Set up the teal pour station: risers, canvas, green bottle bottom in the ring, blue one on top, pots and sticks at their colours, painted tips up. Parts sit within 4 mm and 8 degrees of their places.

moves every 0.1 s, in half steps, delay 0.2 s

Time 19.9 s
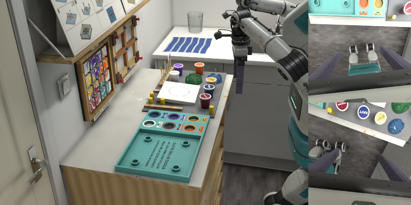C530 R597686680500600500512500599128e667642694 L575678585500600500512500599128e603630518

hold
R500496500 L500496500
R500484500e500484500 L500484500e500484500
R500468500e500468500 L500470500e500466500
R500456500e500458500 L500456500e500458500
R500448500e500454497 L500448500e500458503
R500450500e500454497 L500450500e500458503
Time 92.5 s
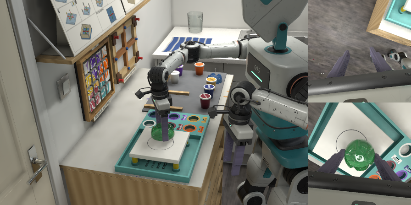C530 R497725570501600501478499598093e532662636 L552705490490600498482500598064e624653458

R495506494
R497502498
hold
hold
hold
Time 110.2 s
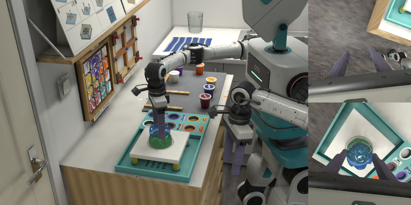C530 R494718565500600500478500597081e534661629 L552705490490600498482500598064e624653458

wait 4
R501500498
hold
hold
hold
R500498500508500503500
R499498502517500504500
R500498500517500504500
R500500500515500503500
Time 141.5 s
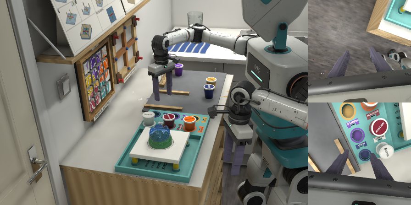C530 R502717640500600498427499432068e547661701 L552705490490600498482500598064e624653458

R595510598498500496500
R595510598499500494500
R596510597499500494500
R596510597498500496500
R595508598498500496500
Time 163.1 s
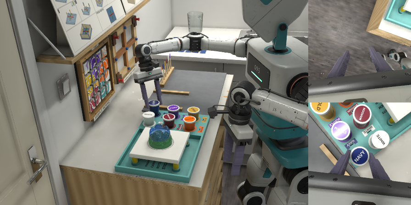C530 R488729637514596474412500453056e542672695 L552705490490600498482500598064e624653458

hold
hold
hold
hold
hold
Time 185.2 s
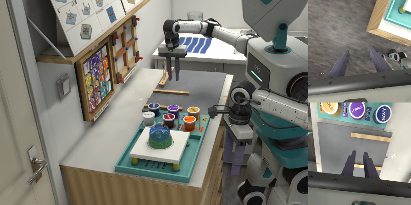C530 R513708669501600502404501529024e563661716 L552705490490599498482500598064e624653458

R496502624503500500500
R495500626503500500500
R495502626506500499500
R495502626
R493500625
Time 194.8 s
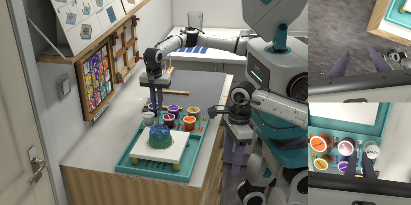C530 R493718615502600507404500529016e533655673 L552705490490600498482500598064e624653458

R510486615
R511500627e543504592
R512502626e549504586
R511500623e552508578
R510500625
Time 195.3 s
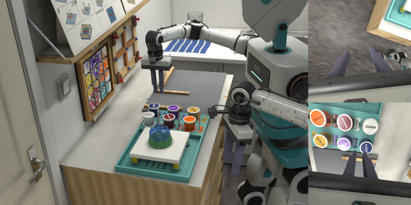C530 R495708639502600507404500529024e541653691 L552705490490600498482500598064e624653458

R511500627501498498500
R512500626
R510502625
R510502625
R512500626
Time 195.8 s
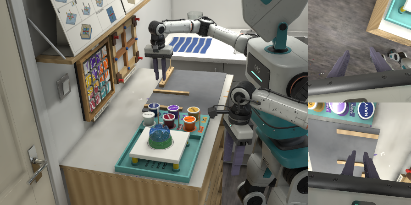C530 R498708674502600507404500528024e557657711 L552705490490600498482500598064e624653458

R512500626502500501500e549506532
R510502625502498501500e543502526
R510500625
R510500625
R510502622
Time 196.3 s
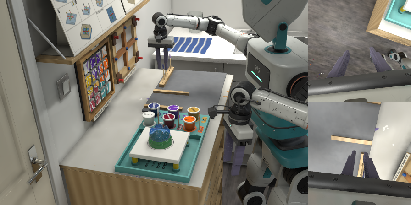C530 R501709708502600507404500528024e571660721 L552705490490600498482500598064e624653458

R509502612
R508504593
R504510564
R501516537
R499512519
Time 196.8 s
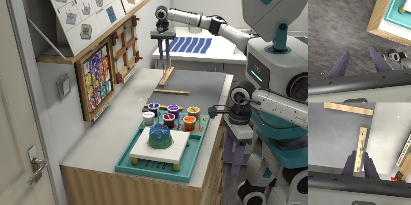C530 R504709739502600507404500527024e574661723 L552705490490599498482500598064e624653458

R500506507
R499502502
hold
hold
R498502499
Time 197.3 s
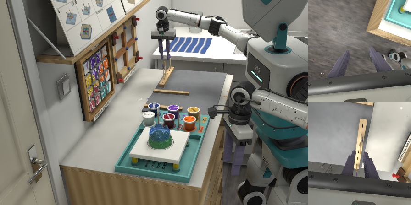C530 R504712745502600508404500527024e574661723 L552705490490600498482500598064e624653458

R501518498
R501534498
R500542500
R500540500
R500528500
R498516499500500500476
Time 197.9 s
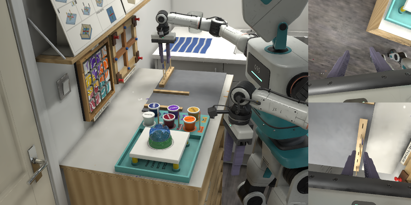C530 R504717745502600508404500527024e575663723 L552705490490600498482500598064e624653458

hold
hold
hold
hold
hold
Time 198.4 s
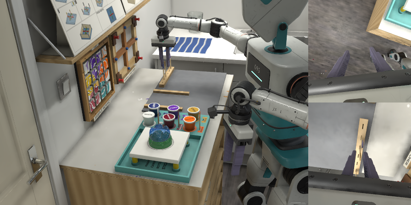C530 R504722745503600508404500527012e576664723 L552705490490600498482500598064e624653458

R499498502
R499486502
R500472500
R500460500
R504458498
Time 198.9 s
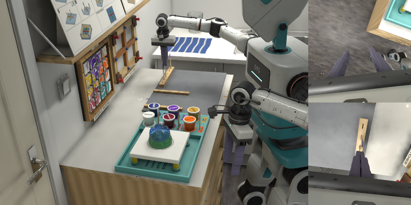C530 R504720745503600508404500527001e575664723 L552705490490600498482500598064e624653458

R522470486
R544484472
R561490448
R568490421
R563488397
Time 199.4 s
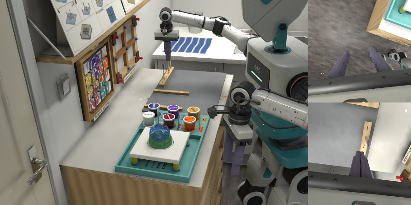C530 R511712740502600508404500527001e580663725 L552705490490600498482500598064e624653458

R553488383
R544488379
R536488376
R533488374497502498500
R529488371
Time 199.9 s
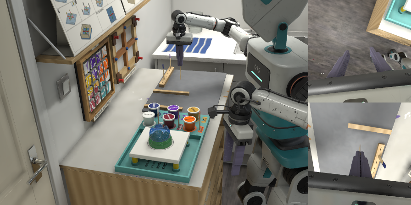C530 R525709711501600509404499527001e592666729 L552705490490600498482500598064e624653458

R525488371
R523488370e440472477
R525490371e433460470
R522488371e423460460
R522486371498502499500e417460451
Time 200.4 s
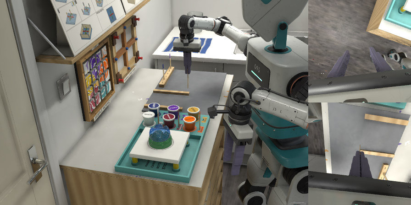C530 R532705677502600509404499528001e581662725 L552705490490600498482500598064e624653458

R523488370
R526488369
R528488370
R529494371e425456405
R530508377e435464405
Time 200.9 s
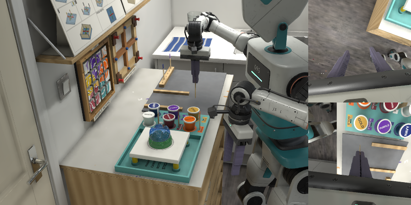C530 R539702643502600509404499529001e558651711 L552705490490600498482500598064e624653458

R523542416e454492433
R513572458497502498500
R503568485
R501546496
R501524498
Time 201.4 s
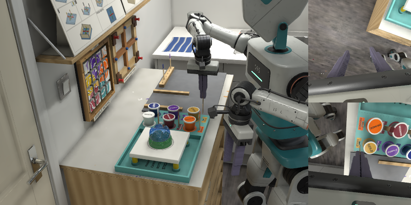C530 R545712621503600509404500530001e543646691 L552705490490599498482500598064e624653458

R501512498
hold
hold
hold
hold
R500502500
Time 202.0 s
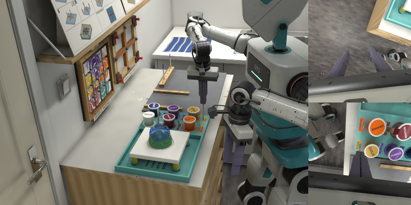C530 R545717621503600508404500530001e542649691 L552705490490600498482500598064e624653458

R500504500
R500506500
R500508500
R500510500
R500512500
R502514501
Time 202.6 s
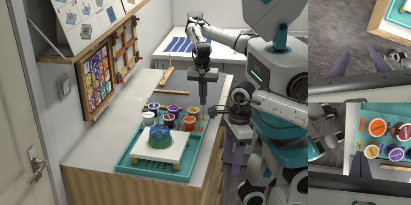C530 R545718621503600508404500530001e542650691 L552705490490600498482500598064e624653458

R500500500
hold
hold
hold
hold
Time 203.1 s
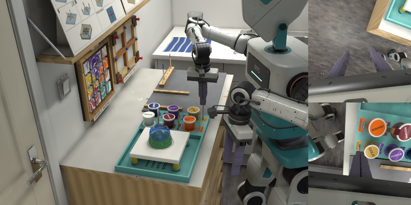C530 R545718621503600508404500530001e542650691 L552705490490600498482500598064e624653458

hold
R502494501
R502490501
hold
hold
R498498499
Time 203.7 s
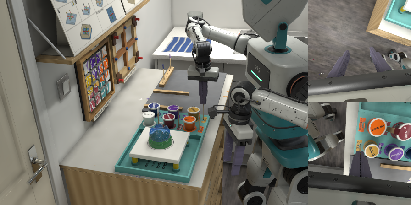C530 R545717621503600508404500530001e542650691 L552705490490600498482500598064e624653458

hold
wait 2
R500502500
R503504500
R503506500
R500506500
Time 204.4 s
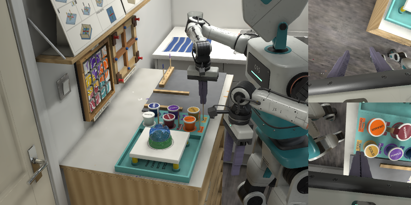C530 R545717621503600508404500530001e542650691 L552705490490600498482500598064e624653458

R500508500
R500510500
R500510500
R500512500
R500512500
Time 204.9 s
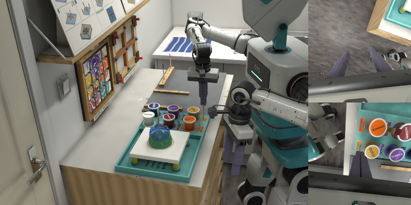C530 R545719621503600508404500530001e542651691 L552705490490600498482500598064e624653458

R500510500
R500510500
R500512500
R500512500
R500510500
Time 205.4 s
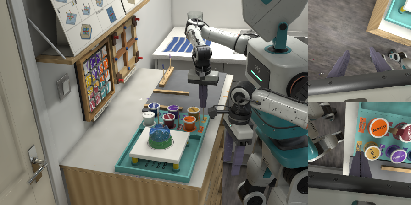C530 R545721621503600508404500530001e541652691 L552705490490600498482500598064e624653458

hold
hold
R500502500500500500515
hold
hold
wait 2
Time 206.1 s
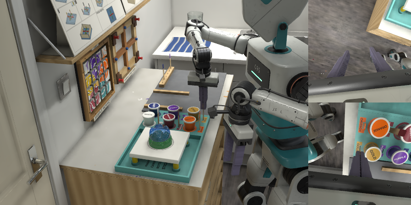C530 R545724621502600508404500530001e541653691 L552705490490599498482500598064e624653458

hold
R500494500
R500474500
R499450504
R497426515
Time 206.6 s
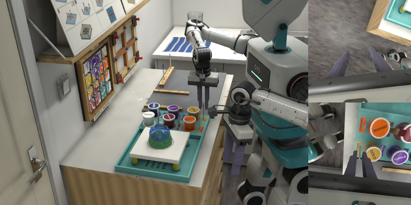C530 R545723621503600508404500529016e541653691 L552705490490600498482500598064e624653458

R493420534500498500508
R485448573e548490563
R476482608503500500500e565516588
R474500624e578532591
R473502625e583538583
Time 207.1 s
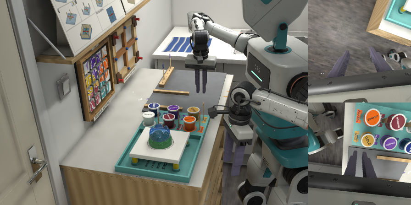C530 R542707632502600507404500529016e548648699 L552705490490600498482500598064e624653458

R473502625e585536570
R473504625504498501500
R473504625
R473502625506500499500
R473502625
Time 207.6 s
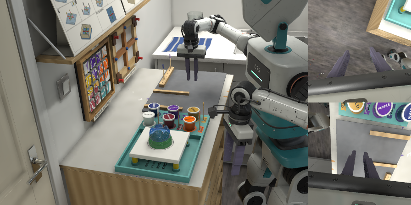C530 R535707666502600508404500528024e571658721 L552705490490599498482500598064e624653458

R473504625
R472504627504498501500
R470502626
R470502626
R470502626504500501500
